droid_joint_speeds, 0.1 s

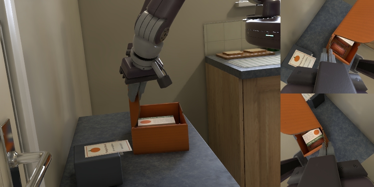R joints 10 47 16 91 -108 -36 43, 541 -147 184, 28 52 -81, 88 -47 1, 6. L joints 11 45 32 65 -125 -46 57, 571 153 185, 21 -56 -80, -94 -34 -1, 6. Torso joints 841. Base. Camera 620 1054 398, -7 -97 -23, -99 9 -9

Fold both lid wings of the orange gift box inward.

[-0.15, -0.45, 0.52, 0.34, 1.74, 0.32, -0.91, 0.96, -0.11, -0.52, 0.50, 0.40, 0.93, 0.62, -0.28, 1.00, 0.006, 0.000, 0.000, 0.00]
